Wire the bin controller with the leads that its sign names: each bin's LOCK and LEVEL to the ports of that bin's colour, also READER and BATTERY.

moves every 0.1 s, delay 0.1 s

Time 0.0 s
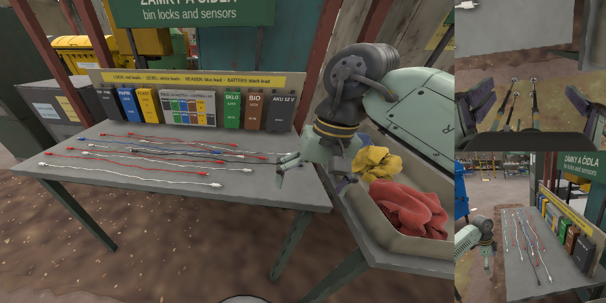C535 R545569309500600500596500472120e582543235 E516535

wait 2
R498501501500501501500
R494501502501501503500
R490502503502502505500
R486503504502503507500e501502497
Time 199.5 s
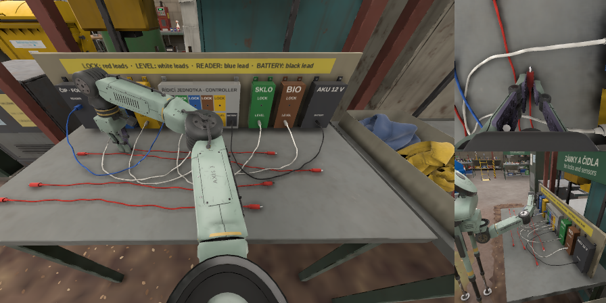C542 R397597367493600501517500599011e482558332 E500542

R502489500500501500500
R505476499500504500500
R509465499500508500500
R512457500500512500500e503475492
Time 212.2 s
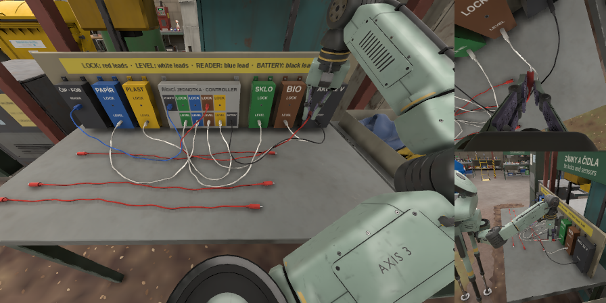C542 R565557359504600506589500455012e571539277 E500542

R496499522501482500500
R496500522500482499500e489499519
R497501522500483499500e488498519
R497502522501484500500e488501519
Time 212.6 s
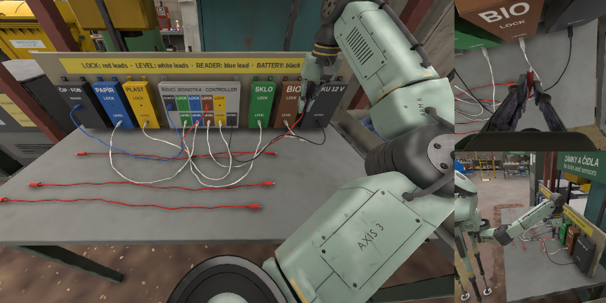C542 R563557369501600507598500481012e567540286 E500542

R497509521501487500500e491505517
R498514518501491500500
R499516516
R500516513500499500500
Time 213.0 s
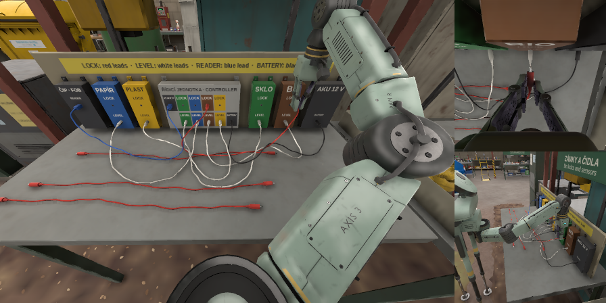C542 R562560378500600508600500501012e563541294 E500542

R500510510
R500504507
R500501505
hold
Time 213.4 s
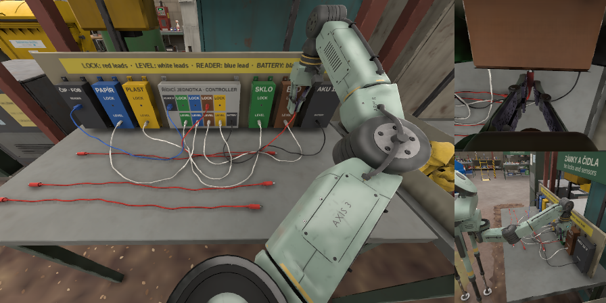C542 R563565383500600507600500501012e561544298 E500542

R500500501
hold
hold
R500500501
R500500503
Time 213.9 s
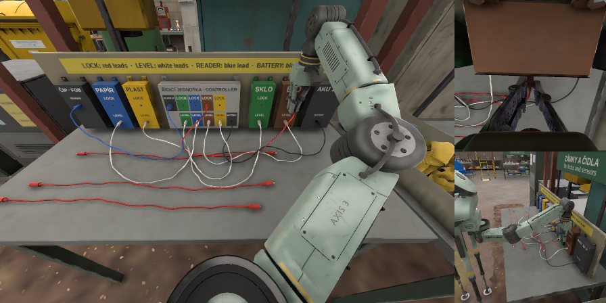C542 R562565384500600508600500501012e561544298 E500542

R500500505
R500500506
R500500506501500499500
R499500506
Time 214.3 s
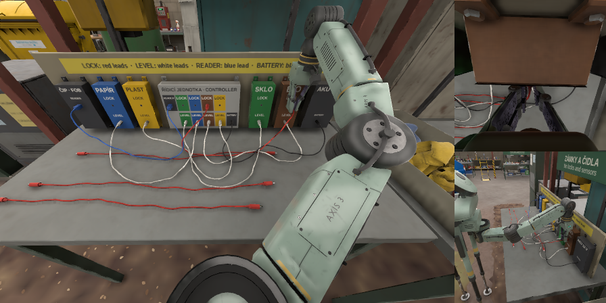C542 R563565386500600507600500501012e559544300 E500542

R499500507
R499500508502500500500
R499500508
R499500508
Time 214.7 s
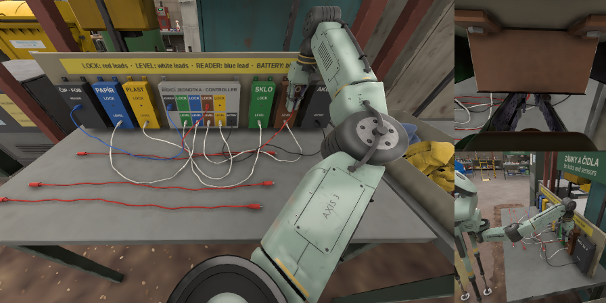C542 R563565388501600508600499501012e557544302 E500542

hold
R499500507
hold
hold
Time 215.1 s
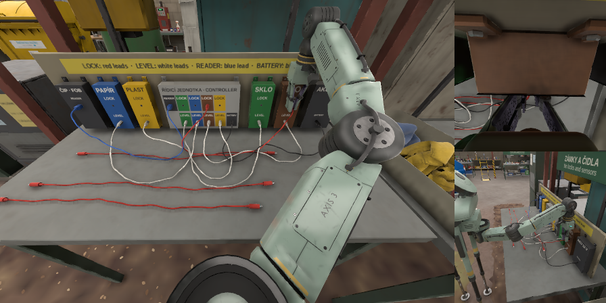C542 R563565388501600507600499501012e557544303 E500542

hold
hold
hold
hold
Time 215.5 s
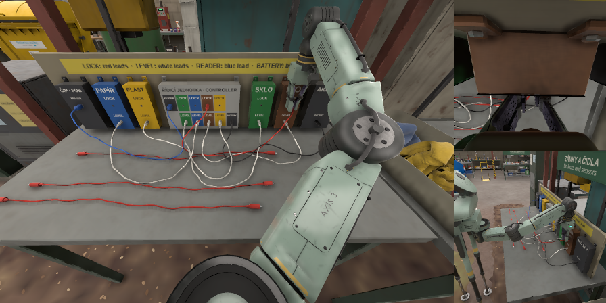C542 R563565388501600507600499501012e557544303 E500542

R500500503502499500500
R500500499501499500510
R500500499500500501509
R500500499
R500500499501500500500
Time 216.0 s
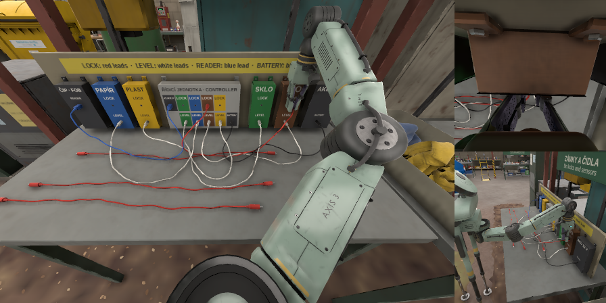C542 R563565387500600507600500502016e557544302 E500542

R500499499
R500496498
R500492495
R500486485e506491488
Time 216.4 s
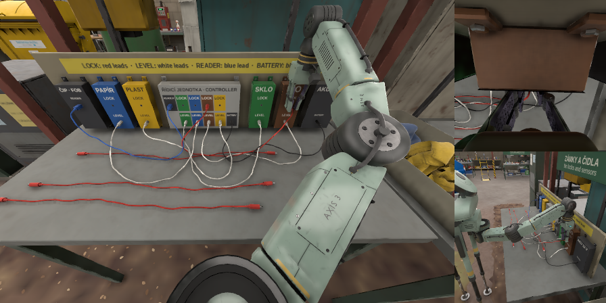C542 R563564387500600508600500502021e558544301 E500542

R500481477500502500500e510488481
R499483474500506500500e512490479
R496489477499510500500
R495495483499514500500
